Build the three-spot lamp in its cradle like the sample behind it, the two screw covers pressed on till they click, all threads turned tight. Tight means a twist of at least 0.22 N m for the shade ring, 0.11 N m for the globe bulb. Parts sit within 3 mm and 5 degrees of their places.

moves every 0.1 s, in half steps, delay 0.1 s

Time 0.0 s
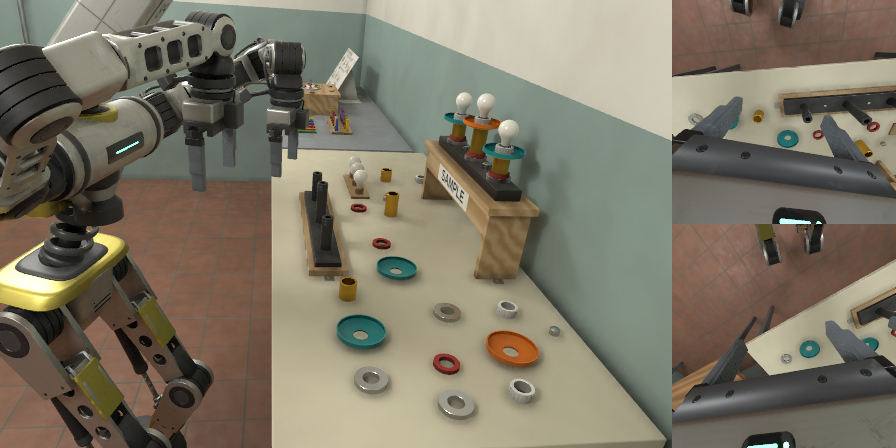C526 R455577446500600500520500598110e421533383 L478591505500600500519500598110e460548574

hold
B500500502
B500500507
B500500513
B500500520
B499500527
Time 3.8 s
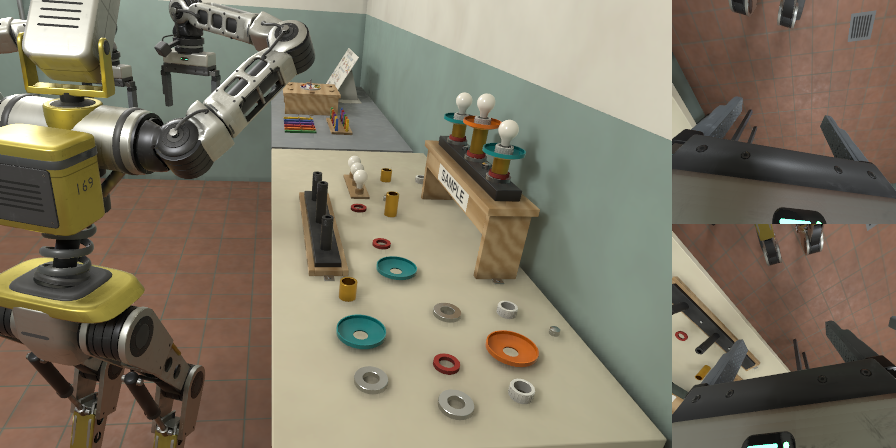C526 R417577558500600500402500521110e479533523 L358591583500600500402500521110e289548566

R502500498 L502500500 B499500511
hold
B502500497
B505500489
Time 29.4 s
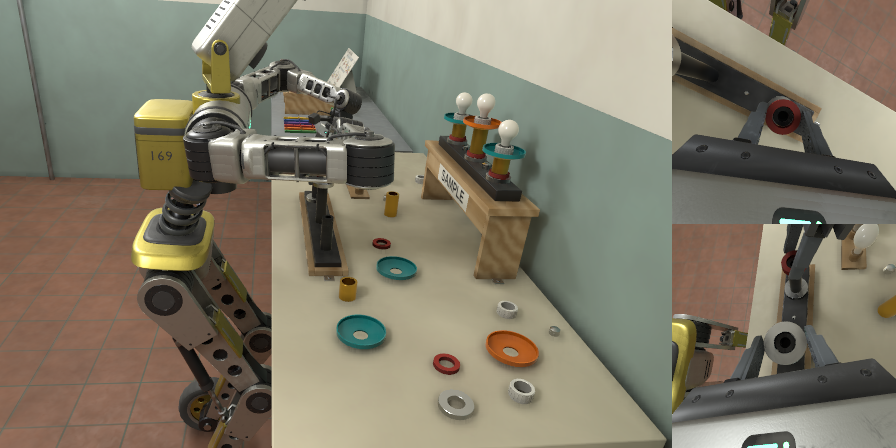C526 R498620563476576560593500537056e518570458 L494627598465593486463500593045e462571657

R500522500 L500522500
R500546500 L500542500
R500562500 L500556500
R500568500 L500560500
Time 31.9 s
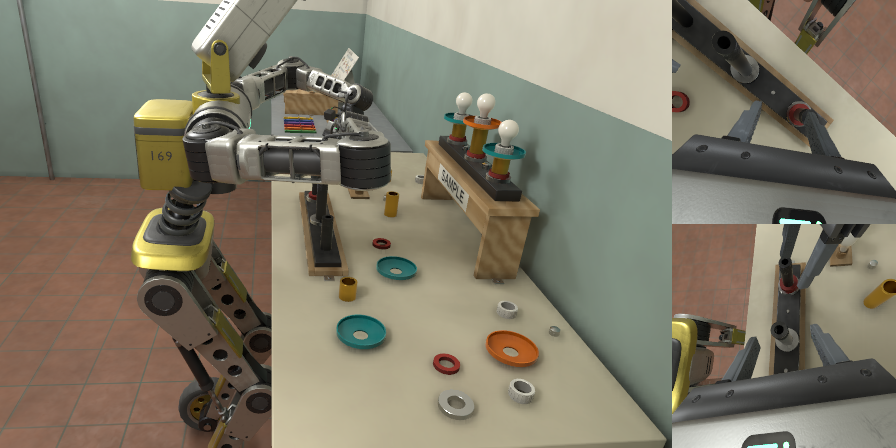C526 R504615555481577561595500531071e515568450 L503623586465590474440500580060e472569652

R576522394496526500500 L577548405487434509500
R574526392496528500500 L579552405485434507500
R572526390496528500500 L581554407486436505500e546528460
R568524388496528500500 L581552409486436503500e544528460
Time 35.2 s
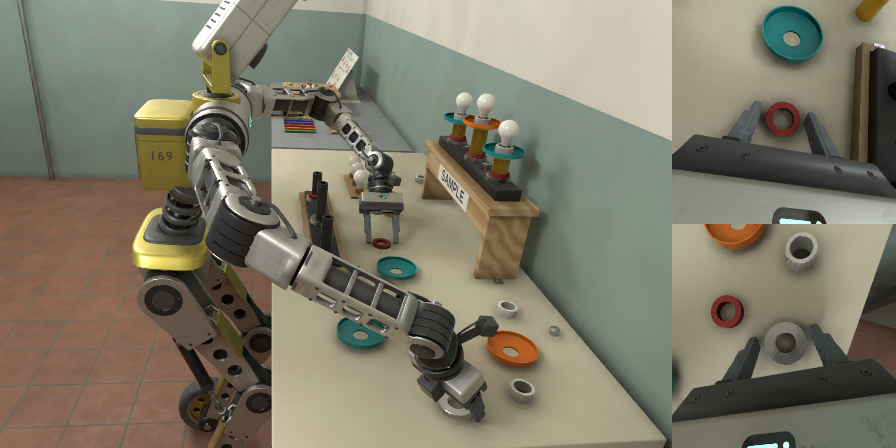C526 R561653408541586531560500420071e472581408 L540653543507577436401500489060e494585631

hold
hold
R500500502500500502468 L500500502500500500468
hold
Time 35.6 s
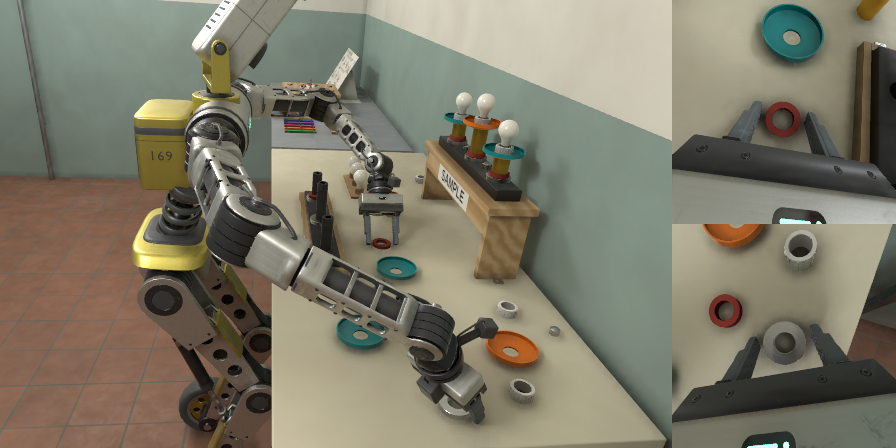C526 R561654407541586531560500420071e473582408 L540653543507577436401500489060e494585631

R500500500 L500500500
hold
hold
hold
R499476508500498500500 L496474502500502500500
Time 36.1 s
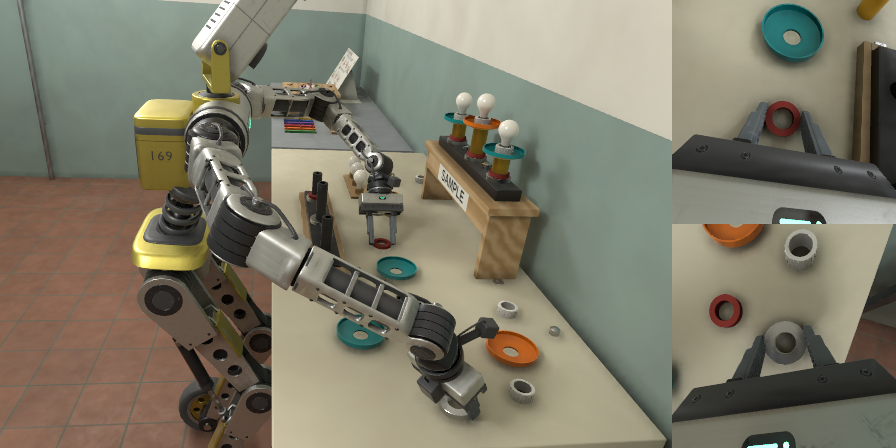C526 R561654407541586531560500420053e473582408 L540653543507577436401500489046e494585631

R500452522500492500500 L488446505500504500500
R497442558500476498500 L465420513500512500500
R493450596500462500500 L442408521500520500500
R487458621500452500500 L427402528500528500500
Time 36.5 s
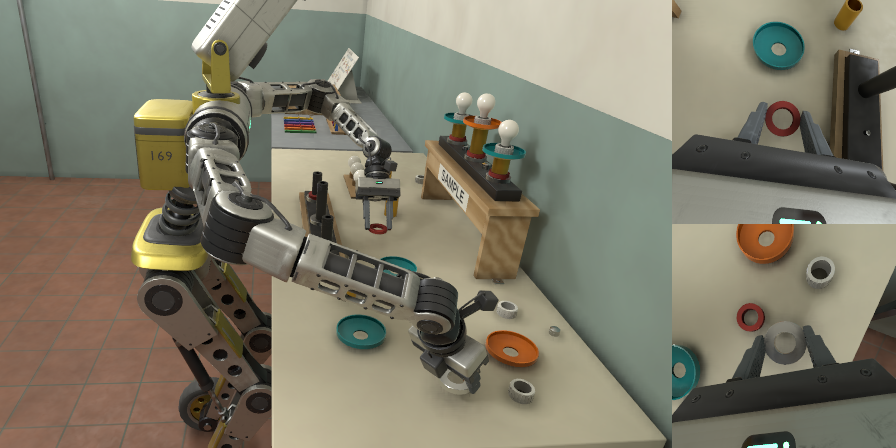C526 R560644416537586536569500428053e471580407 L535641545504577436400500495046e492580635

R478466631500448500500 L417404531500532502500e458458542
R470470632502448500500 L409410534500534502500e454460540
R462472631502450500500e518494504 L406418536500534500500
R454472628500450500500e518492506 L404440538500536502500
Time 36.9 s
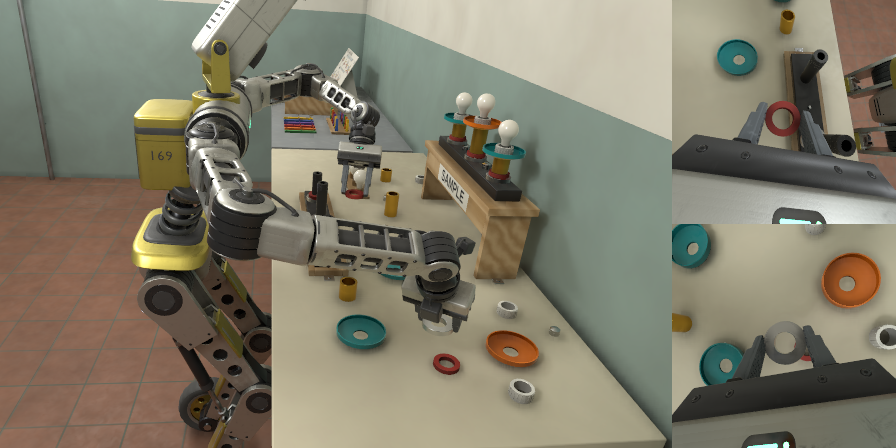C526 R555637444522586547591500458053e472579408 L517621552489577437401500517046e483571644

R449472624500452500500e522492506 L408464536500534502500
R443474621502454502500e525494510 L429494528500526502500
R439474619502454502500e531494515 L454512516500518502500
R435476617502456500500e534490519 L477514508
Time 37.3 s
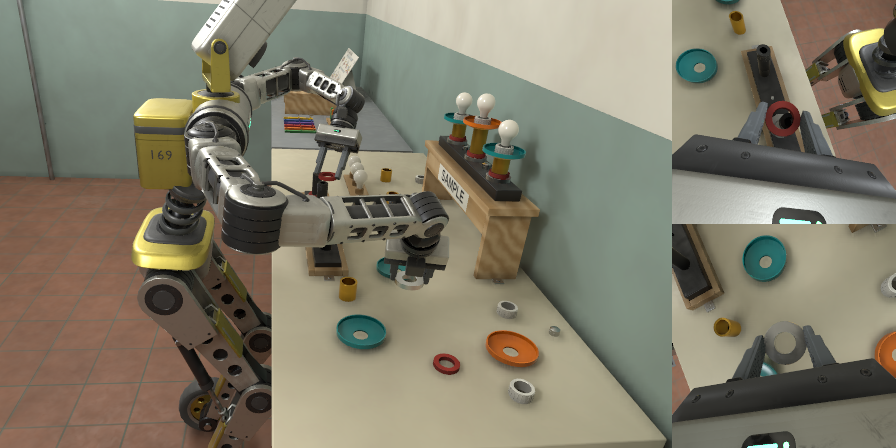C526 R543631471504586551600500492053e476577410 L500615558476577440407500537046e474569651

R429476614500458500500
R426476612500458500500
R422476607502458502500 L500500500
R420478605502460502500
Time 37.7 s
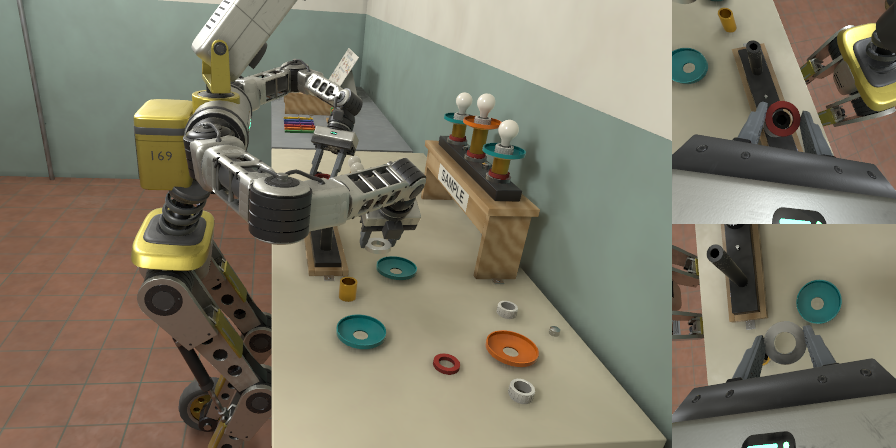C526 R528626495488586549597500525053e485575414 L498616559474577441408500540046e473570651

R418478605502462500500
R417482601500464500500e563484554
R421488591500468500500e561480560
R438502569502474500500e547488552
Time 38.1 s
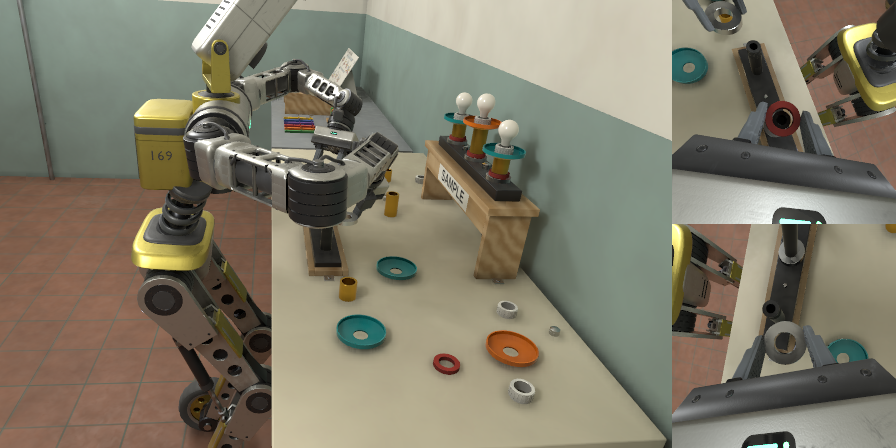C526 R510622517474586544586500551053e497573424 L498617559474577441408499540046e473570651

R458512544502484500500
R480510520502492500500
hold
R502500500
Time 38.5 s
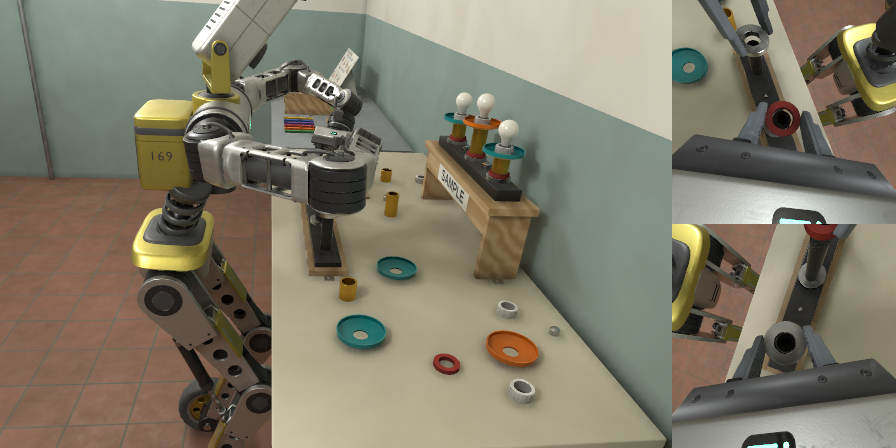C526 R502624525469586541580500560053e505571432 L498617559474577441408500540046e473570651

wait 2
R500500500
R500502500
R500504500 L500504500500500498500
R498506500500500502500 L500506500
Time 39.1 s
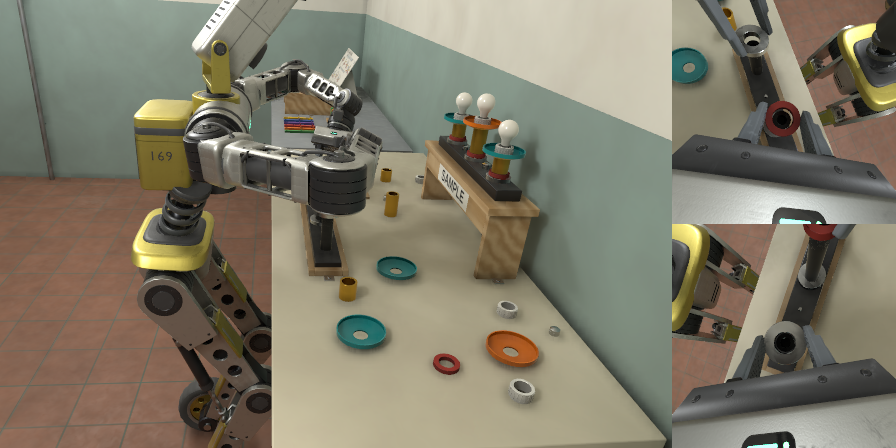C526 R502624525470586542580500560053e505571432 L498617559474577441408500539046e473570651

R498508500 L500508500
R500510500 L500510500
R500512500 L500512500
R500510500 L500510500
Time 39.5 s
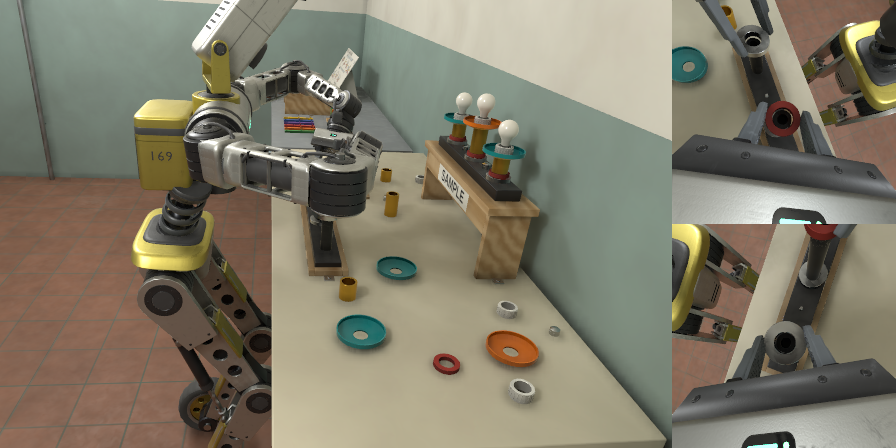C526 R502625525469585542580501560053e505572432 L498618559475577441408500539046e473571652

L500506500
hold
hold
hold
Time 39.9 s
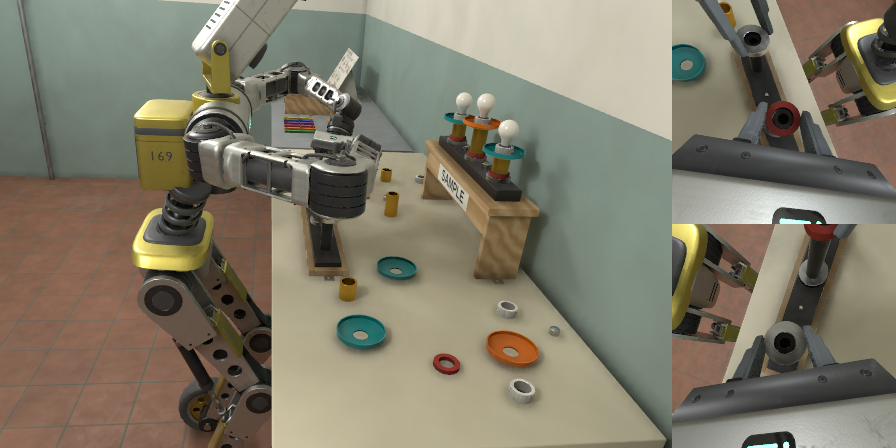C526 R502627525469585542580500560053e505573432 L498620559475577441408500539046e473571652

R500524500 L500520500
R500548500 L500542500
R500564500 L500556500
R500568500 L500562502
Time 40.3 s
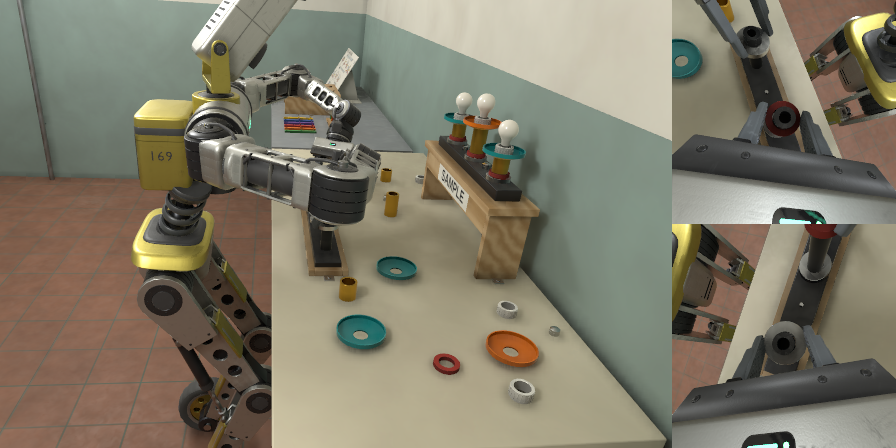C526 R502635525469585542580501560053e506577433 L498627559475577441408500540044e474575651

R500562500 L500564502
R500550500 L500564500
R500530500 L500554500
R500514500500500498518 L500542500
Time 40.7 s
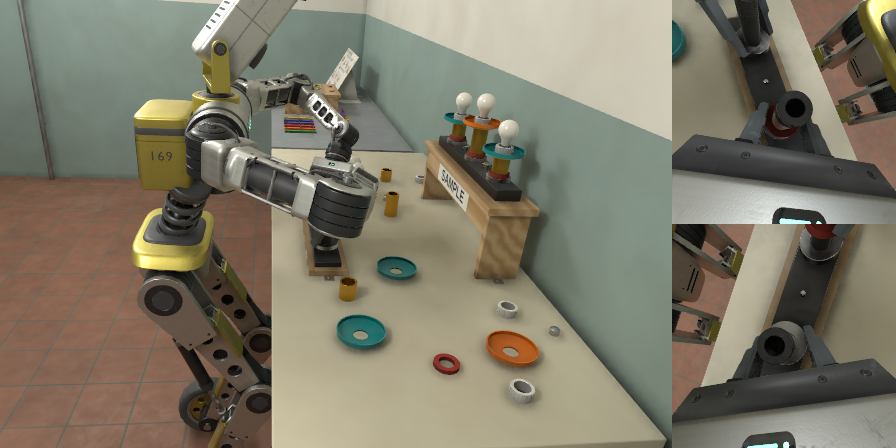C526 R502646525469585542580501560053e506582433 L498639559475577441408500540043e474579651

L500526500
L502512500500500500518
hold
hold
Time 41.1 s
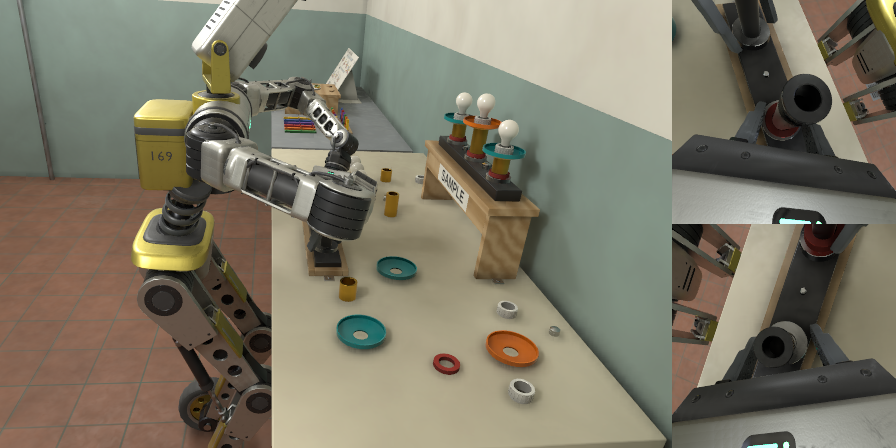C526 R502647525469586542580500560071e506582434 L498644559475577441408500540062e475582650

hold
L500500500
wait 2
R500472500e500480500 L500472500e500478502
R500438500 L500438500e495466506
R500408500 L498406500
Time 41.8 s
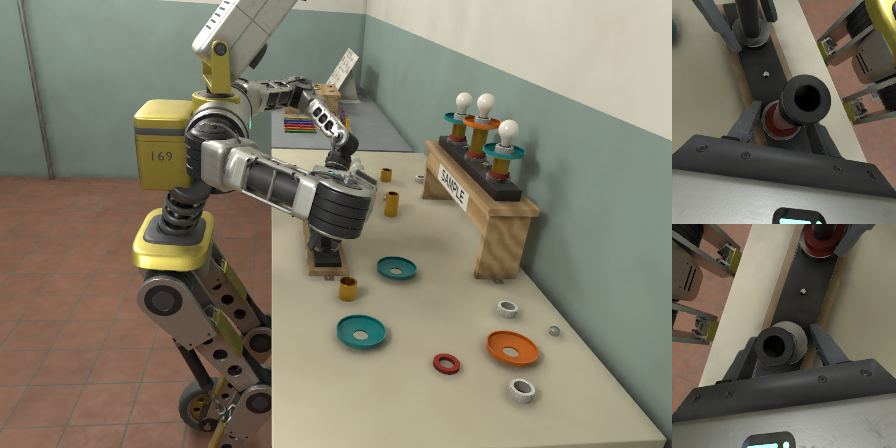C526 R502644525469586542580500560071e506581433 L498642559475577441408500540061e475580650

R502398498498502502500 L498388502
R512416483500508502500 L503396508500498500500
R526446462500516500497 L510422519500492500497
R544482430500528500500 L530456549502478500500
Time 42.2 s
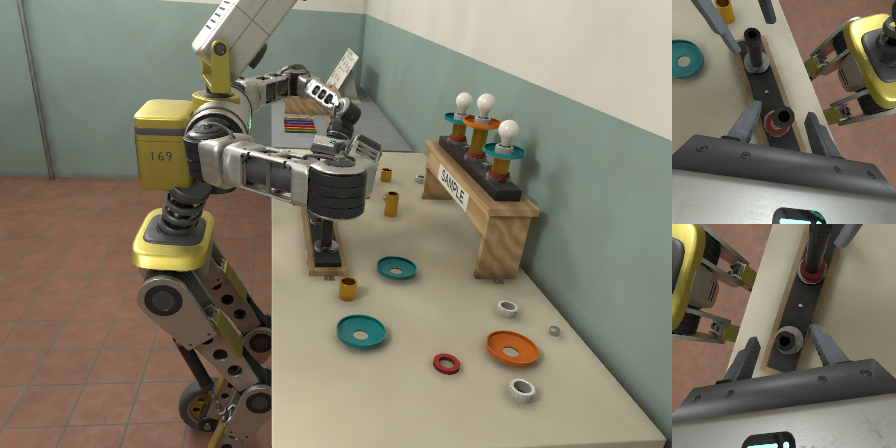C526 R503625524470586542582500557071e504573431 L499620560476577441408500539061e472572652

R561508405500538500500 L549484583504464500500
R570524392500544500500e414512432 L561508606504454498500e425506533
R572530390498546500496 L566520614504450498497e427508528
R572532388498546500500 L568524619504448500500e440510519
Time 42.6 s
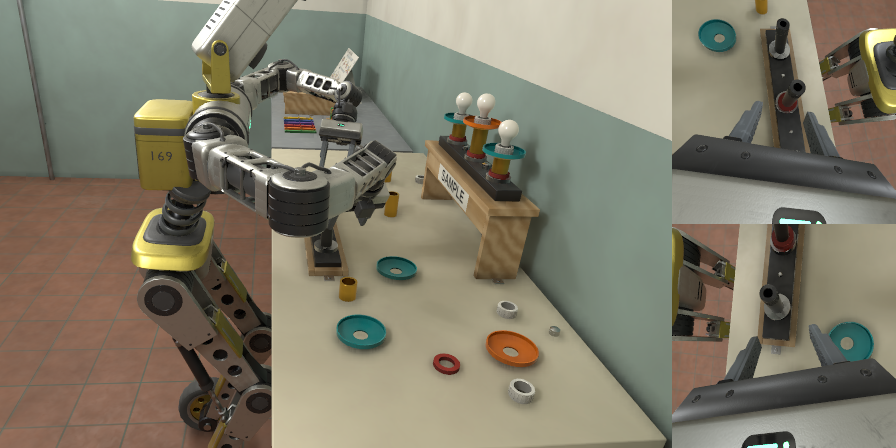C526 R515625506482585549594500534068e489574416 L508615575490578439401500516058e460572658

R570534388500546500500 L567526621506448501500
R573532386500546500500 L567526621508448501500
R573532386498546500497 L565526620506450501496
R573532386498546500500 L565524620506450501500
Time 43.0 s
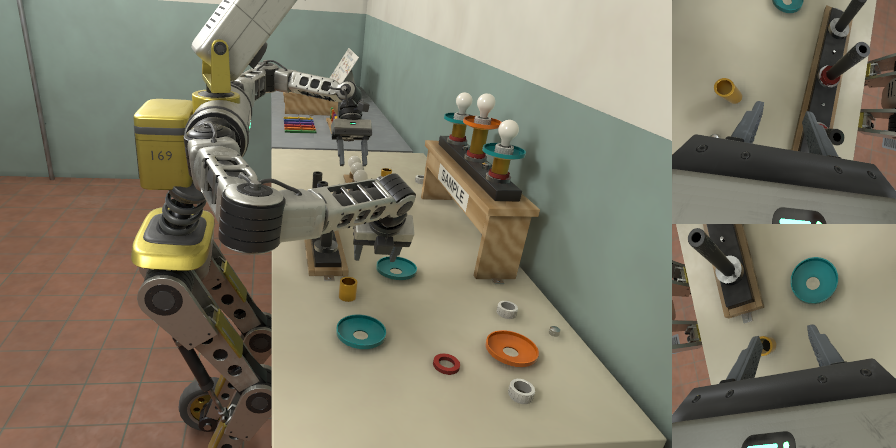C526 R532632478502585552600501496061e472577408 L524621605516581443404500473051e447575662

R573532386498546500500 L565524622506448503500
R573532386498546500500 L565526622506448503500
R573532386498546498500 L565528620506448503500
R570534388498544498500 L563530620506450503500e527494492
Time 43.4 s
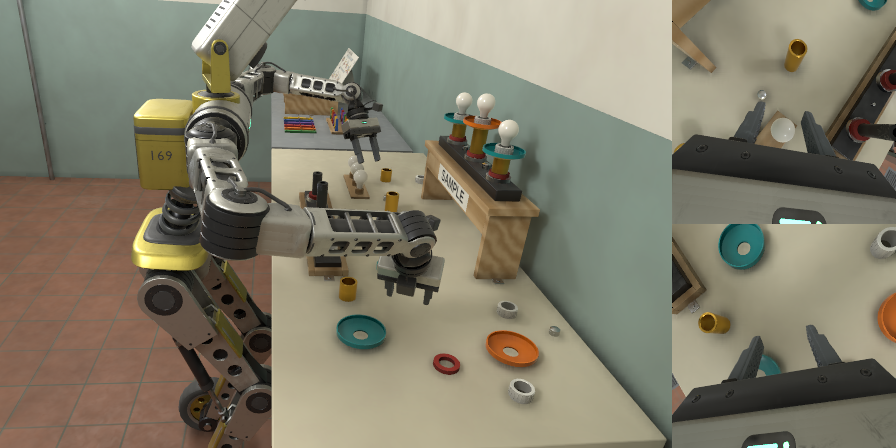C526 R546638456516586549594501467061e470578407 L536626628532583454418500442051e447576662

R564536395500542500500 L563532620504450502500e537498493
R547536424500530500500 L562536616504452502500e543502488
R530534455498518500500 L555544605504456502500
R516522479498510498500 L541542578504466502500
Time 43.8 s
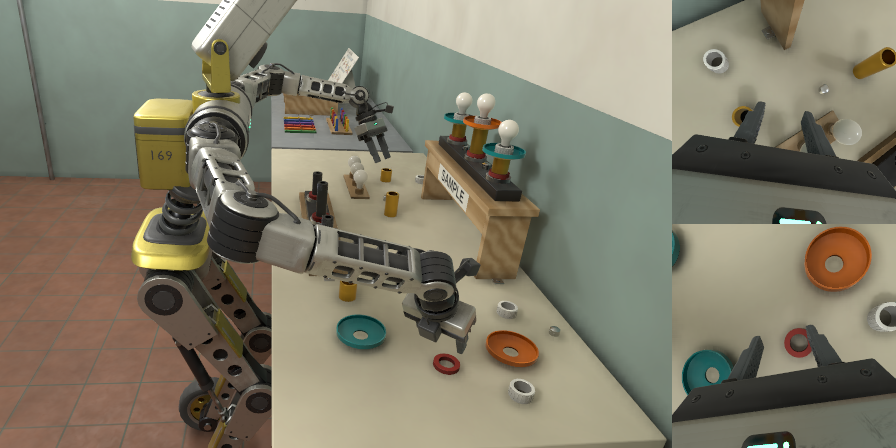C526 R559646435530586542581501441061e473580408 L549633654544585470444500417051e454576660

L526538547502480502500
L514522519502490500500
hold
hold
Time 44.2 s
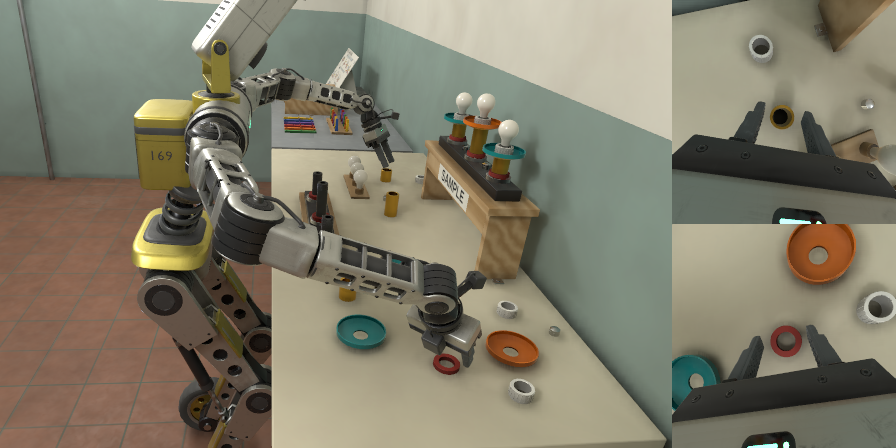C526 R561649432532586540578500437061e474581409 L555640666547586479460500408051e461578658

L500500498
hold
hold
R500516502 L498520498498500500500
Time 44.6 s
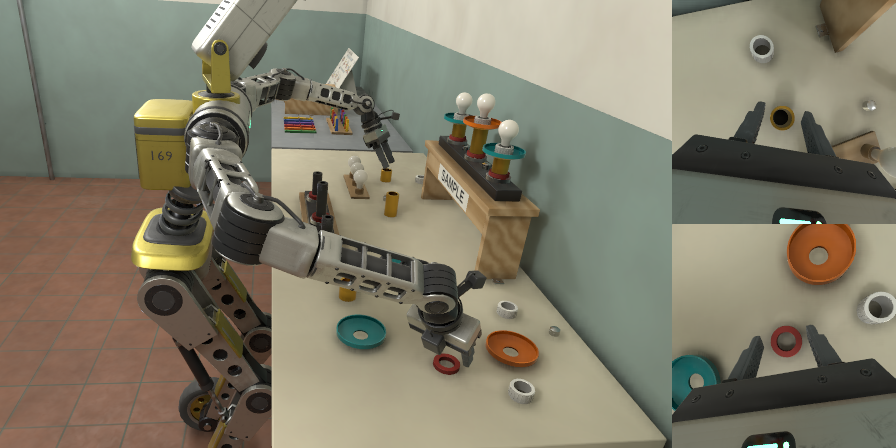C526 R561649432532586540578500437061e474581409 L555641666547586480460501408051e461578658

R500530502 L498538498
R500528500502500502500 L500542498
R502514500502500500468e510498503 L500534500
R500504500500500500500 L500524500
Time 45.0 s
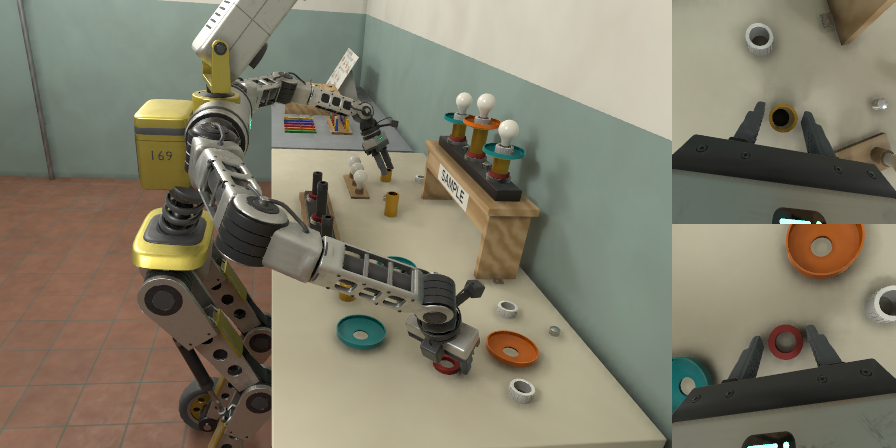C526 R561654432532586540578500437051e476581409 L555648665547586479460500408051e462581657

L500512500
L500504500
R500500500
L500500500500500500468
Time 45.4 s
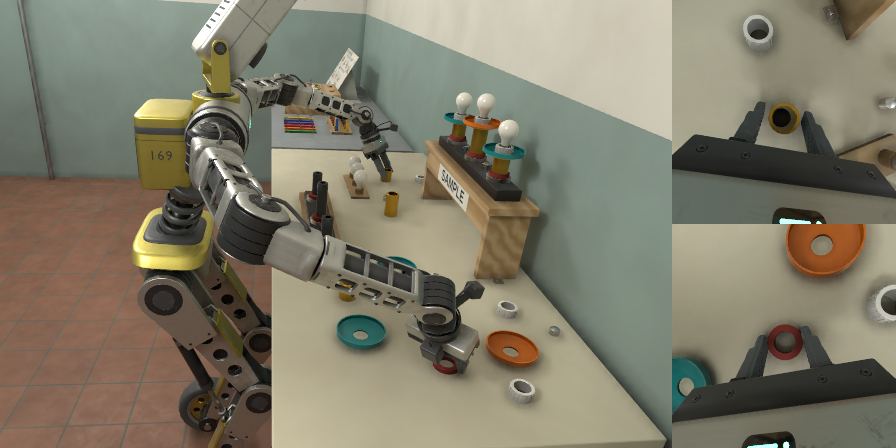C526 R561654432532586540578500437047e476581409 L555650665548585479460500408051e463582657

hold
hold
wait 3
R497476506500498500500 L498474498500502500500
R490454517500494500500 L493448491500506500500
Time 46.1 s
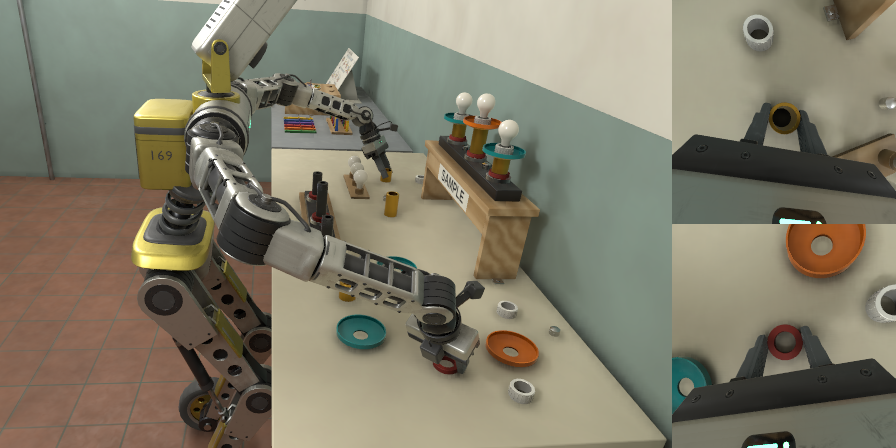C526 R561654432532586540578500437047e476581410 L555650665548585479460500408036e463582657

R472444546500484500500 L474424472500518500500
R453448576500476500500 L458416450500532500500
R441456597500470500500 L444420431500544500500
R434466605502466500500 L433432418500552502500
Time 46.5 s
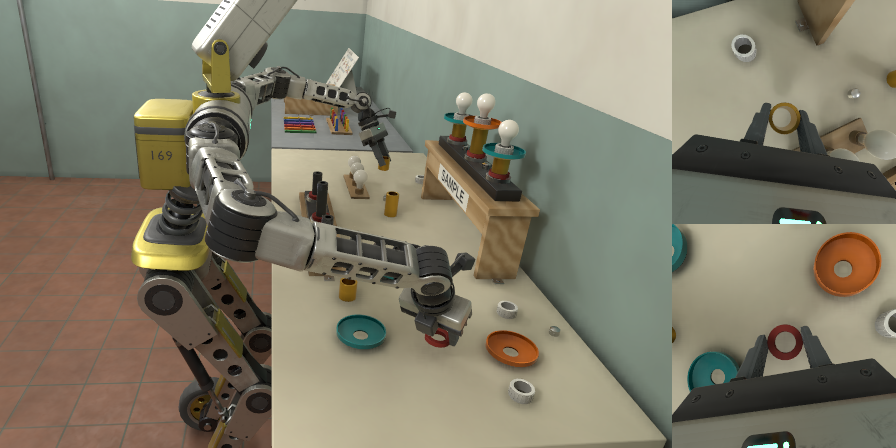C526 R555643442528586543584500446047e471579407 L550636660545585474449500414036e456577660

R434470609502464500500 L426446411498556502500
R434470609502464500500 L420456406498560500500
R432468608500466502500 L416468402498564500500
R432470606500466502500 L414478402500564500500
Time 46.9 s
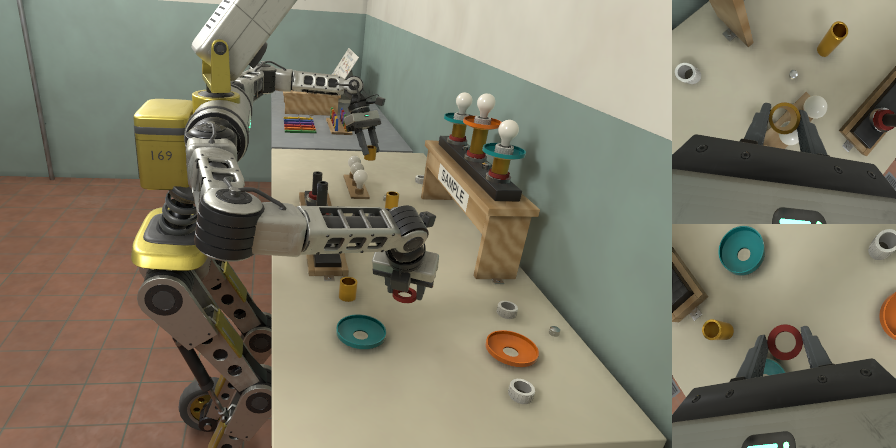C526 R541636465516586549595500469047e468578407 L534624641531586459419500441036e445575662

R434470607502464500500e531490511 L412484402500564502500e486502499
R434470607502464500500e541486516 L412484402498566502500e490498499
R434470607500466500500 L412484404498566502500e494494499
R432470606500466500500 L412486406500564500500e504492498
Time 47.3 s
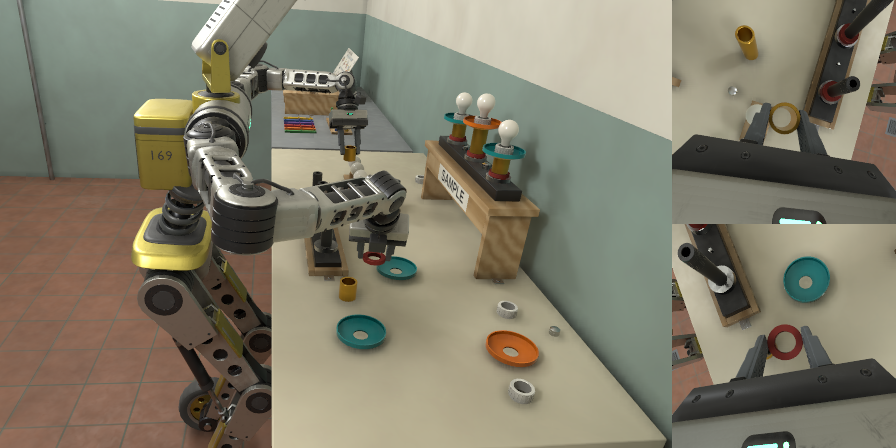C526 R527629488503586551600500495047e474576409 L516619620509586449401500484036e441575663

R432470606502464500500 L416490408500562500500
R434470605502466502500 L423498417498558502500
R437474599502468502500 L443512439498544502500
R444482589502470500500e573480563 L465520463498526502500
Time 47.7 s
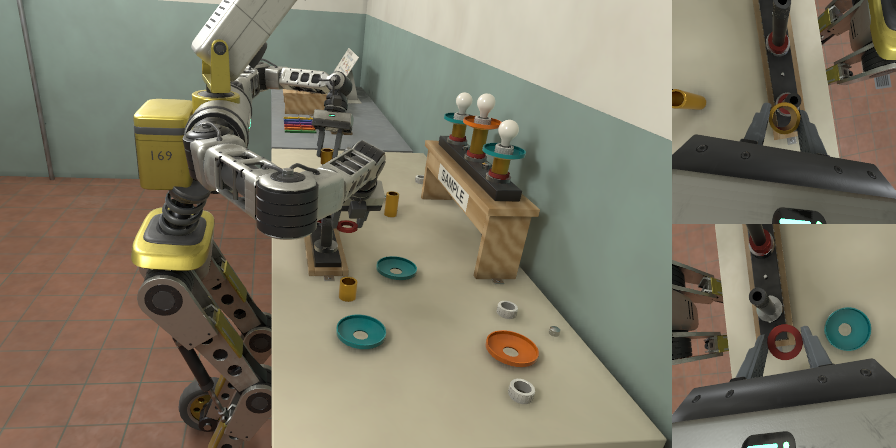C526 R512623511489586550598500521047e489573417 L499617601486586451404501529036e443574662

R460500565502478500500e552488547 L484514482498512502500
R477516536500488500500e531498531 L494506495
R491516513 L498500498500500500500
R498506504 L500500500
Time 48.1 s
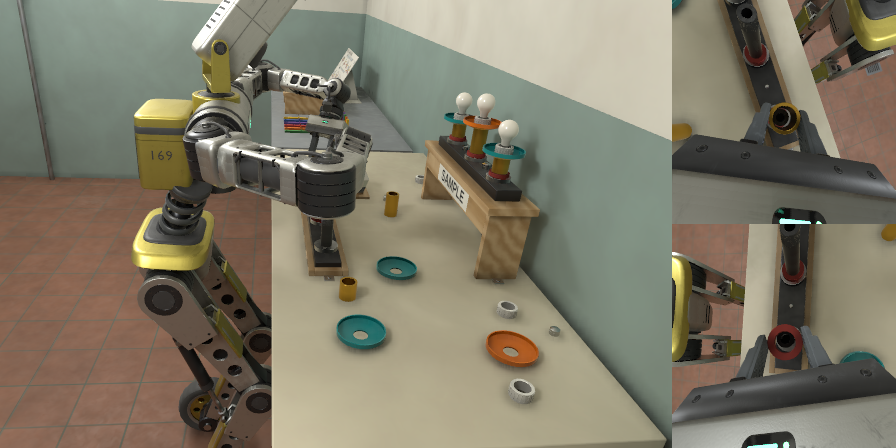C526 R503623525481586548593500537047e501571428 L494620597479585452408500540036e445574662

hold
hold
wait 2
R500502498 L502502500
R500506498 L502506500
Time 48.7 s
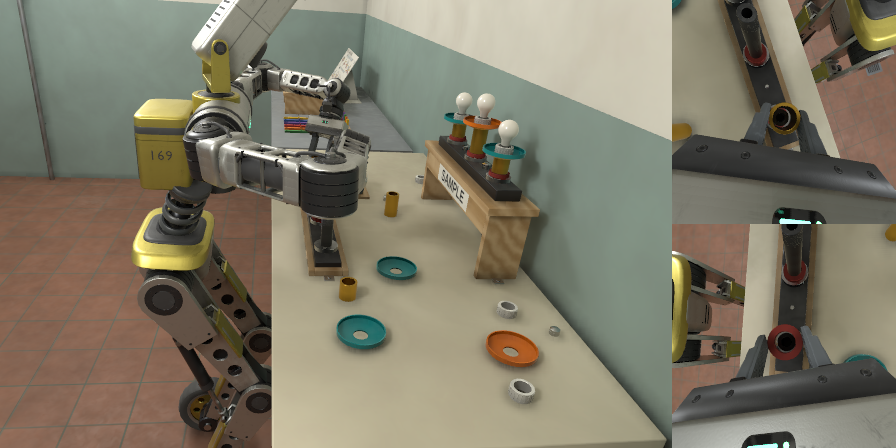C526 R502623525481586548593500537047e502571428 L494620597479585452408500540036e445574662

R500508500 L502508500
R500510500 L500508500
R500512500 L500510500
R500512500 L500512500
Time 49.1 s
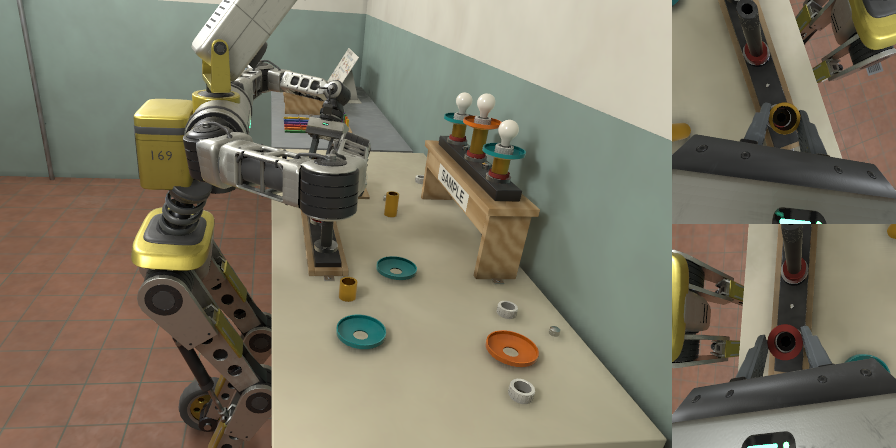C526 R502625525481586548593500537047e502572428 L494622597479586452408500540036e445574662

R500508500 L500508500
hold
hold
hold
R500520500 L500518500
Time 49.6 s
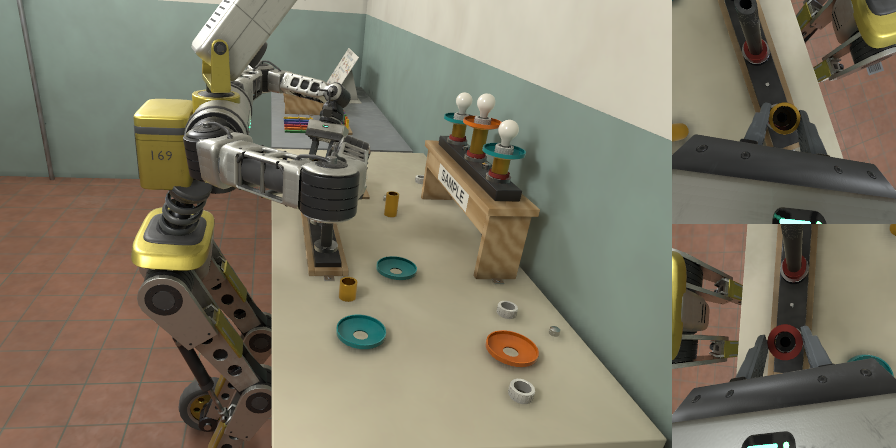C526 R502627525481586548593500537047e502572428 L494623597479586452408500540036e445574662

R500542500 L500536500
R500556500 L500550500
R500560500 L500552500
R500554500 L500546500
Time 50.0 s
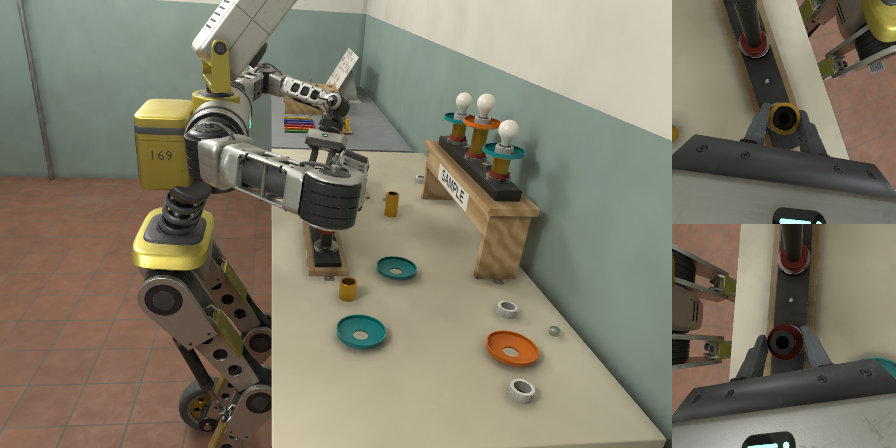C526 R502636525481586548593500537047e502576428 L494631597479585452408500540036e445576662

R500542500 L500536500
R500526500e502506500 L500522500
R500514500500500498515e502500502 L500512500500500500514
Re500498498
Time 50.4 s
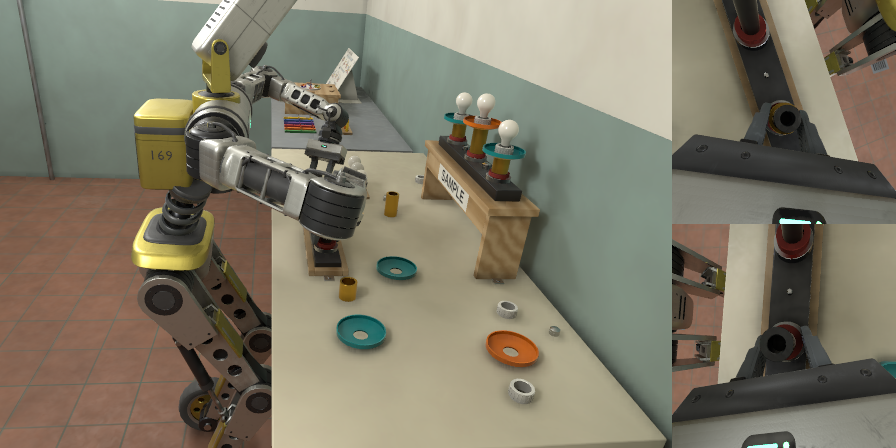C526 R502644525481586548593500537046e503580429 L494638596479585452408500540040e446577662

hold
hold
hold
hold
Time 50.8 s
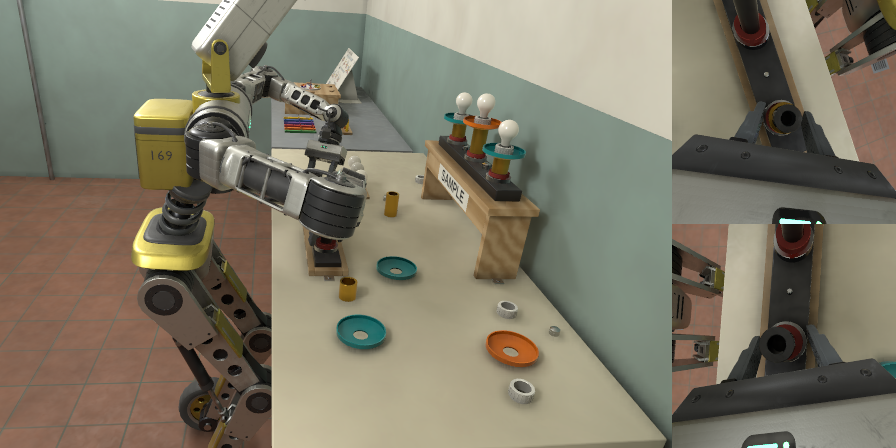C526 R502644525481586548593500537061e503580429 L494638596479585452408500540050e447578662

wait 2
R500474500 L500474500
R500446500 L500448500
R500420500 L502430502502502498500
R500410496500498502497 L510430505504508498495
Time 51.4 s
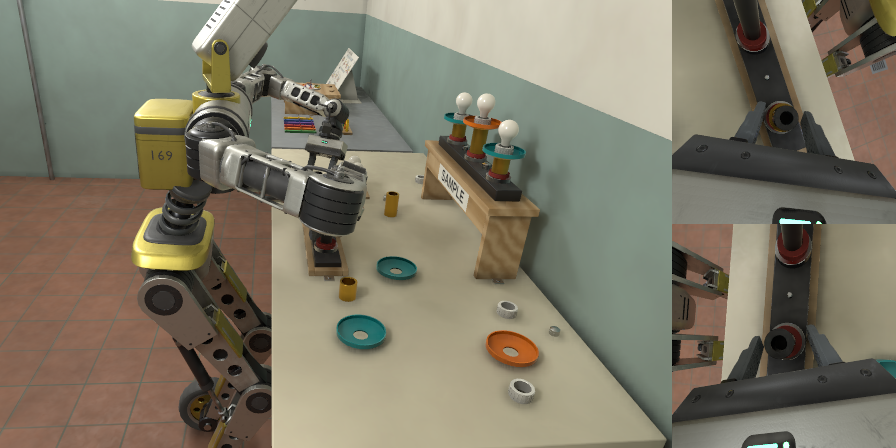C526 R503638525482586548593499537061e503578429 L494633597479585452408500540050e446577662

R506426482500490502500 L537450517509526495500e547476488
R511456465500480500497 L565478532515546489494e578470479
R520494434500464500500 L592502544522564484500
R525522406500450500496 L608520552524574480493
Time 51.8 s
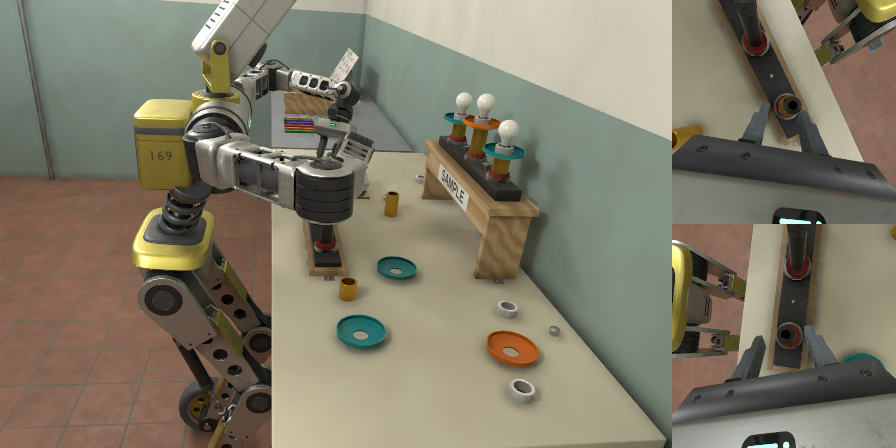C526 R504623520477586545589500546055e498573424 L504622602475591466421501561040e460571658

R528540390500442502500e468518471 L616530553520578474500
R530546388500440502500e480512482 L618534553517580471500
R530550390500442500500 L614544552513576469500
R527554398500446500500 L610556546509572469500
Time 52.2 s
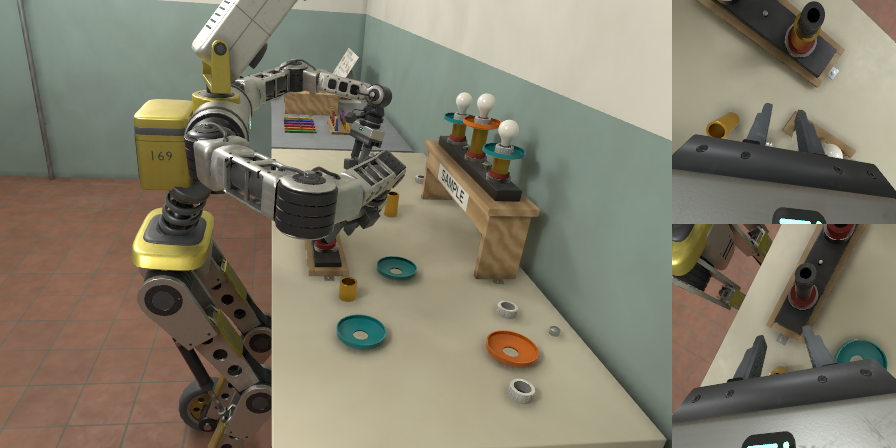C526 R510630500461586534566500575051e493576420 L526627612479597490461501592033e474570651

R521550426498460500500 L597570539505564472500e532520477
R514540455498476500500 L580580531502552476500
R506524478498488498500 L552572521501534484500
L527554512501518490500
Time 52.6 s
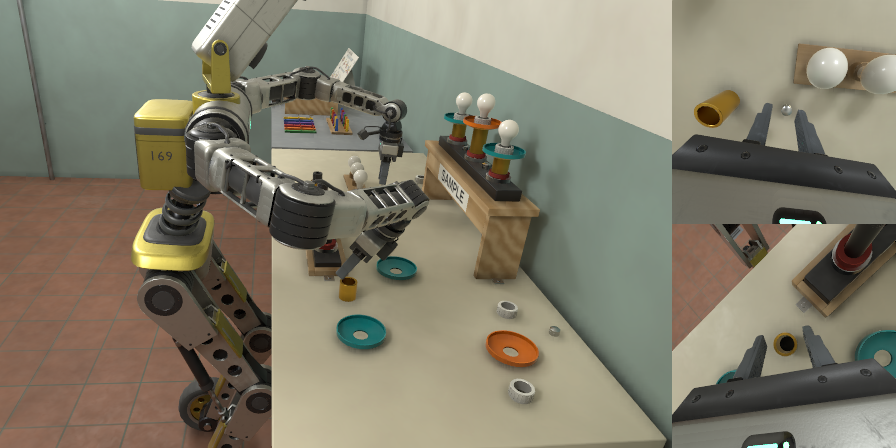C526 R514640483453585522542500591051e492579419 L546641620496600500507500600033e482575645

R500502500 L510530505
L502512502
hold
hold
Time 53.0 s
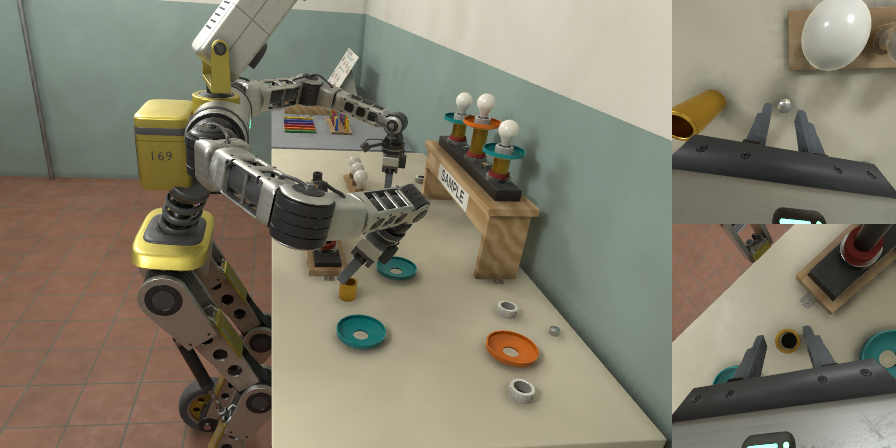C526 R514641482453586521540500592051e492580419 L550648621500600500515500599033e483578644

R502518502 L500520500498500500500
R502538502 L500536500
R502542500 L500532500
R500536500 L500514500500500500467
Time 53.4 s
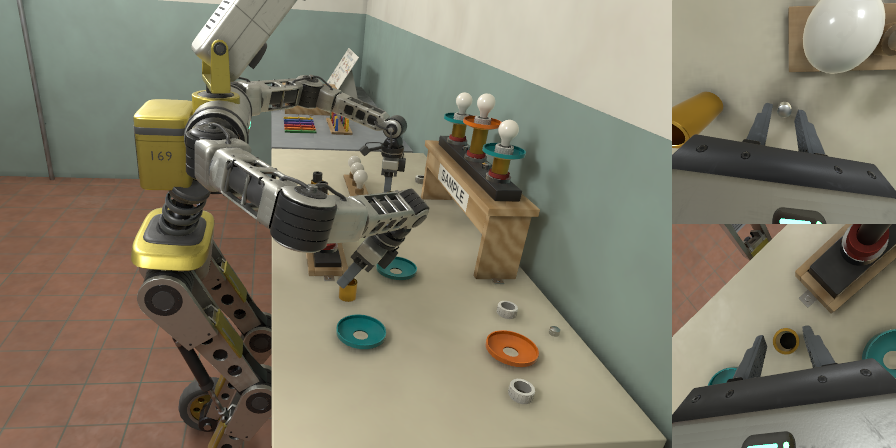C526 R515646483453586521540500592051e493582420 L550653621500600499515501599033e483580644

R500524500
R500512500
hold
hold
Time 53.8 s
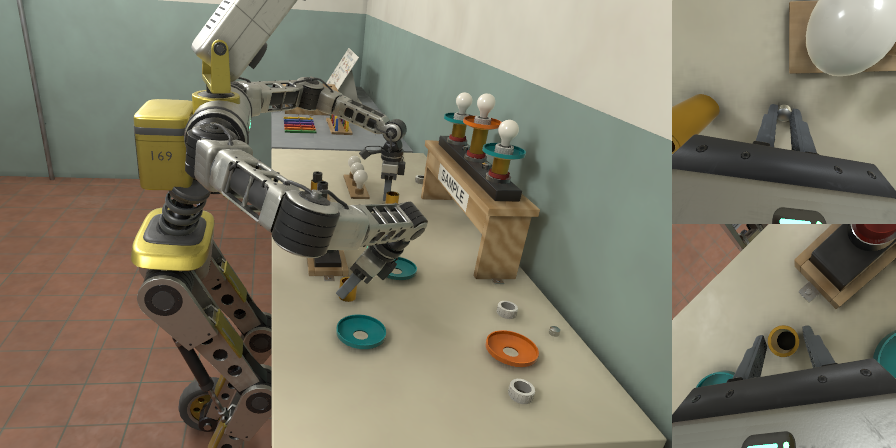C526 R515650483453586521540500592051e494583420 L550654621500600499515501599019e483581644

R500500500500500500468
hold
hold
hold
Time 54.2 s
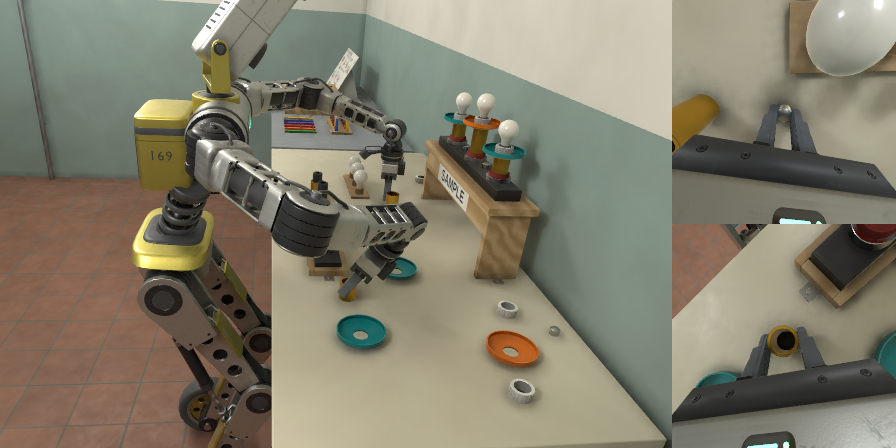C526 R515650483453586521540500592037e494583420 L550654621500600499515501599019e483581644

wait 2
R498476504 L496480498500498500500
R497452514500504500500 L489462491500494500500
R489432537500514500500e502474500 L466454473500480500500
R482422563500522502500e508470503 L442462455500464500500
